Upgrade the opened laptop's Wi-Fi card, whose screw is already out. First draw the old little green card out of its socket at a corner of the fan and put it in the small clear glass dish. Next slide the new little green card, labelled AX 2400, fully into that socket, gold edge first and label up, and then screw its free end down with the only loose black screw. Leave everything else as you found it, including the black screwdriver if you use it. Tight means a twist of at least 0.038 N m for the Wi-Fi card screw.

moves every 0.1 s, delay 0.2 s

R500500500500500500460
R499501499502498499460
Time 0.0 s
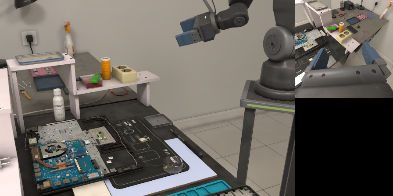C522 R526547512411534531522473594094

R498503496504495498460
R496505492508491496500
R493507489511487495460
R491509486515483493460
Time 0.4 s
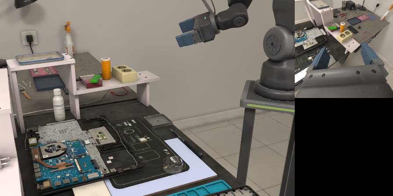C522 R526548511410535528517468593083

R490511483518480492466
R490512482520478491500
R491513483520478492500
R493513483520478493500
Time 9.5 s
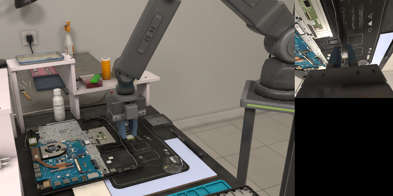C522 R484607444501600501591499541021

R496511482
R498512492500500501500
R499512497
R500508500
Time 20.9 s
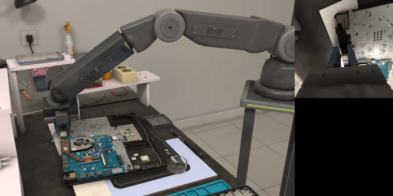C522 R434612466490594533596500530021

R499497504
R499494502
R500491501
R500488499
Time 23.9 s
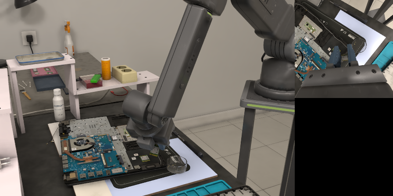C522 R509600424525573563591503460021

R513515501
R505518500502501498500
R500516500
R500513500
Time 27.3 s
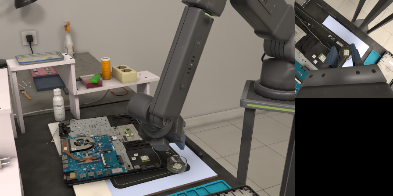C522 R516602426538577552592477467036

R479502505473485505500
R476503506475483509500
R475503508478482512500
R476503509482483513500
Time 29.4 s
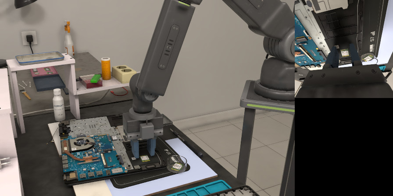C522 R497615433500600500596500529032

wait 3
R500501500
R500502500
R500503500
R500503500
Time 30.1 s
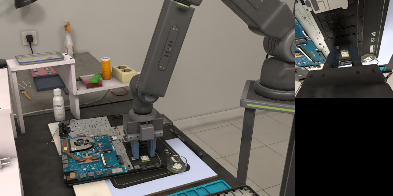C522 R497615433500600500596500529032

R500502500
R500500500
hold
hold
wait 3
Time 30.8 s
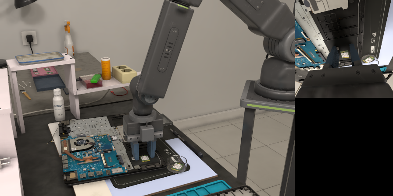C522 R497616433500600500596500529032

R500500500500500500468
hold
hold
hold
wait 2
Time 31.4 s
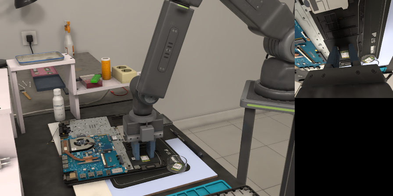C522 R497616433500600500596500529024

hold
hold
R500492500
R498484500
R491477501500500502500
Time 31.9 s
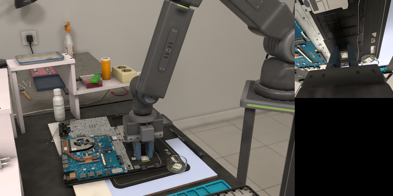C522 R497616433500600500596500529020

R486478502
R490487501
hold
hold
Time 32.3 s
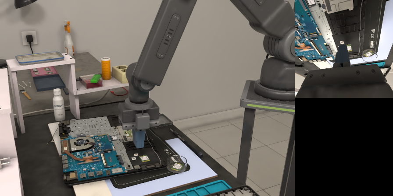C522 R493607433498600500596502529000

R504502500500499500536
R508503501500498499500
R510503501500497499500
R509503500500498499500
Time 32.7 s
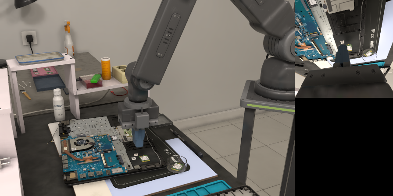C522 R494607433498600500595502530000

R505502500500499499500
hold
hold
hold
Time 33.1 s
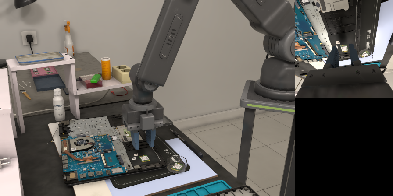C522 R496608434500600500595500532034

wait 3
R500507499500500500496
R500514498
R500517498
R499514499
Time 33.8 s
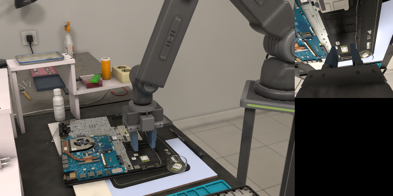C522 R496610433500600500595500532034

R499509499
hold
hold
hold
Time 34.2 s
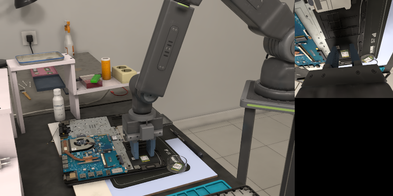C522 R496615433500600500595500532032

hold
R500501500
R500502500
R500503500
R500503500
hold
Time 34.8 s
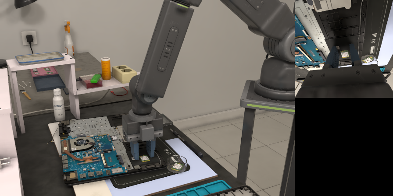C522 R496616433500600500595500532032

R500500500
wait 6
R500501500500500500468
hold
hold
hold
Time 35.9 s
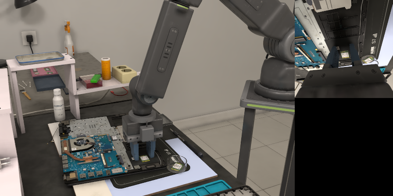C522 R496616433500600500595500532032

hold
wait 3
R501501500500500500510
R501501500500500500507
hold
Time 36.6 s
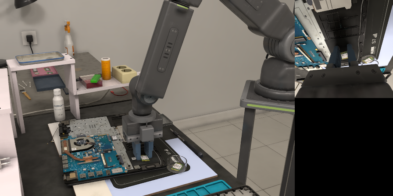C522 R496616433500600500595500532021

hold
R501501501
hold
hold
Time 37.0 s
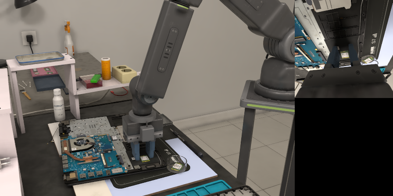C522 R496616433500600500595500532028

hold
hold
R500501500500500500496
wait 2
R500501500500500500496
hold
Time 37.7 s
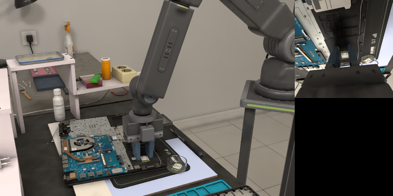C522 R496616433500600500595500532024

R500501500500500500496
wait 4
R500493500
R498484501
R490476501500500502500
R479474502501499504500
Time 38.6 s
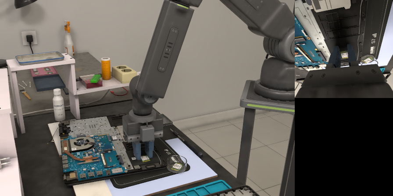C522 R496615433500600500595500532021

R461480505502499508500
R445489509503499511496
R452496510503499510500
R475498506
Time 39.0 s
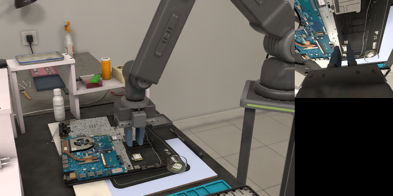C522 R488605434494600501594505533018

R494500502
R500500500501500500496
hold
R501500500500500500497
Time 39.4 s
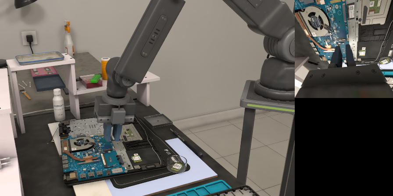C522 R475604437485599504593513534014

hold
R500500500500500500497
hold
hold
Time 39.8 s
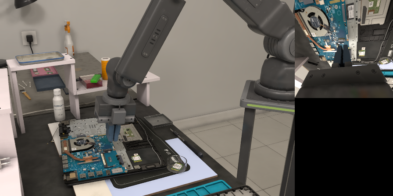C522 R475604437485599504593512534003

R508502499500500498536
R517504498499501496500
R527506497498502493500
R532508496498502491500
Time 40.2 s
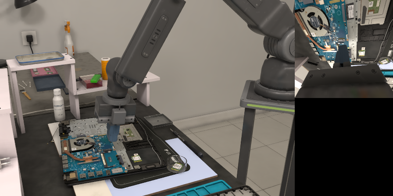C522 R476605436486599504593511534000

R529507497499501492500
R521505498499501495500
R511503499
R504501499500500499500
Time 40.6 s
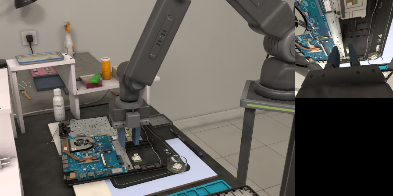C522 R488607435497600502595502532031

hold
hold
hold
hold
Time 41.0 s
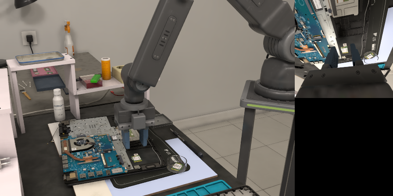C522 R491608435499600502595500532036

hold
R499507500500501500496
R499514500
R499517500
R499515500
R500509500
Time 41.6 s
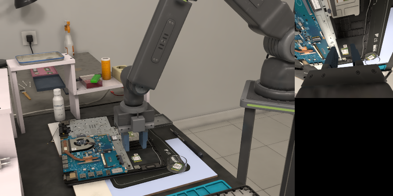C522 R491611435499600502595500531035

hold
hold
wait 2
R500501500
R500502500
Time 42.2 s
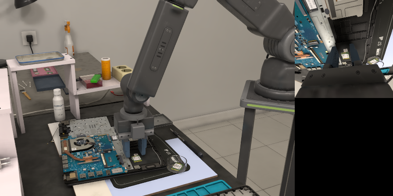C522 R490615435499600502595500531032

R500502500
R500502500
R500502500
R500503500
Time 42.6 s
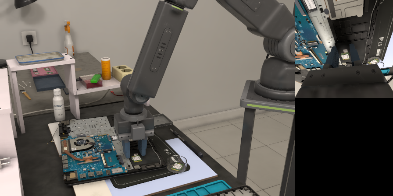C522 R490615435499600502595500531032

R500503500
R500500500
hold
hold
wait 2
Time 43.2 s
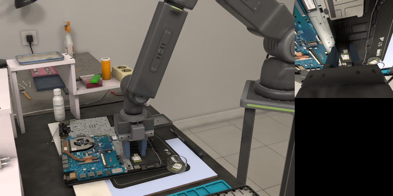C522 R490616435499600502595500531032

hold
R500500500500500500497
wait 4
R500500500500500500497
hold
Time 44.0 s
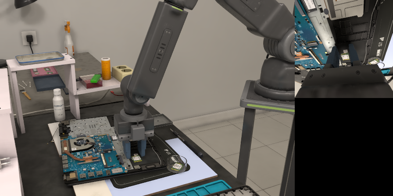C522 R490616435499600502595500531029

R500500500500500500497
hold
R500500500500500500497
hold
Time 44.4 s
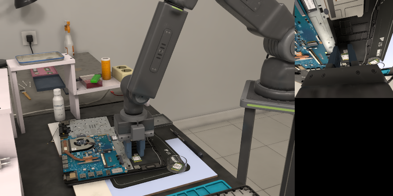C522 R490616435499600502595500531022

R500500500500500500497
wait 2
R500500500500501500500
R502500501500505500500
R505500501500509500500
R506500502500511500500
R506500502500511499500
R506500502500511500500
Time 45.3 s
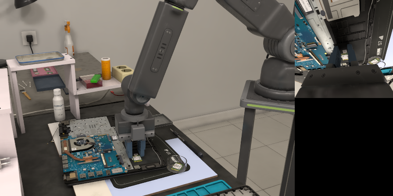C522 R491616435499600502597500524022

R506500501500510500500
R506500501500510500500
R506500501500511500500
R506500502500511500500
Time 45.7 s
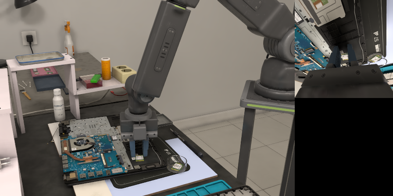C522 R494616436500600502600500509022

R506500501500511500500
R506500501500511500500
R505500501500511500500
R505500502500511500500
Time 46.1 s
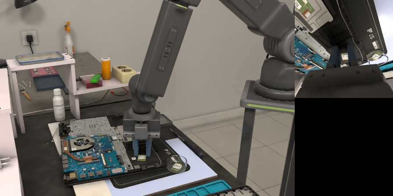C522 R496616436500600502600500493022

R506500501500511500500
R506500501500511500500
R506500501500511500500
R506500501500511500500
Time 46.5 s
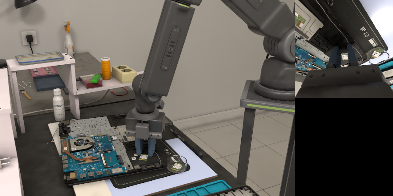C522 R499616437501600502597500477022

R506500501500511500500
R506500500500511500500
R506500500500511499500
R506500500500511499500
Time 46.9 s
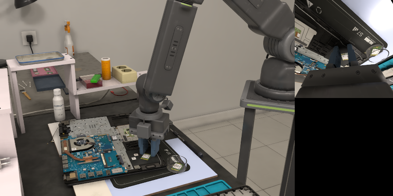C522 R501616437501600502592500462022

R506500501500512500500
R506500501500512500500
R506500500500512500500
R506500500500512500500
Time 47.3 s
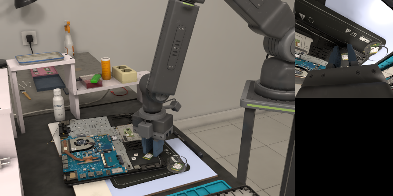C522 R504616437502600502585500447022

R506500500500512500500
R506500500500512500500
R506500500500512500500
R506500500500512500500
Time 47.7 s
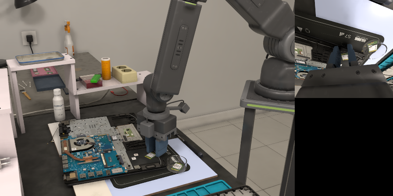C522 R506616437502600501574500433022

R506500500500513500500
R506500499500513500500
R506500499500513500500
R506500500500513500500
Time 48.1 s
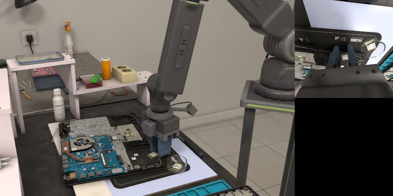C522 R509616437502600501561500421022

R506500500500513500500
R506500499500514500500
R506500499500514500500
R506500500500512500500
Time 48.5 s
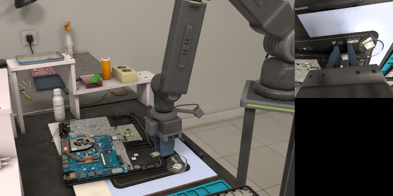C522 R511616437502600501545500410022

R503500500500507500500
hold
hold
hold
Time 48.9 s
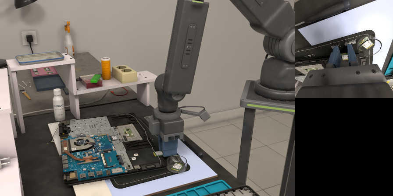C522 R513616437502600500529500404022

hold
R500500500500500500507
hold
hold
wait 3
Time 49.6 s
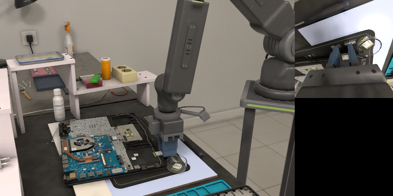C522 R513616437502600500529500404027

hold
R501500500
R502500501
R502501501
R501502500
R500502500
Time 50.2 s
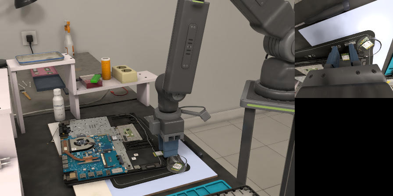C522 R514616437502600500529500404029

R500502500
R500501500
hold
hold
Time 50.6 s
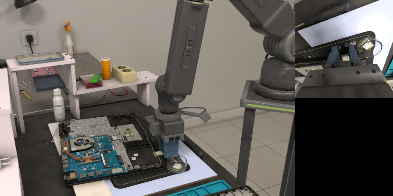C522 R514617437502600500529500404029

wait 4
R500500500500500500494
hold
hold
hold
R500500500500500500494
R500500500500500500494
hold
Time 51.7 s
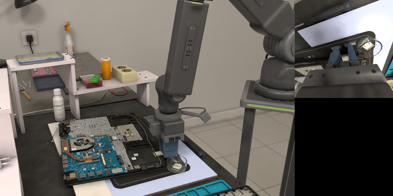C522 R514617437502600500529500404023

R500500500500500500494
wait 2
R500491500
R498482500500499500500
R487476500500494501500
R474476499500488503500
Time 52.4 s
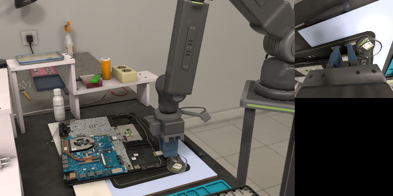C522 R514615437502600500529500404021

R458484499501480506500
R447493500503474509500
R441499503504472509500
R440499506506471509500
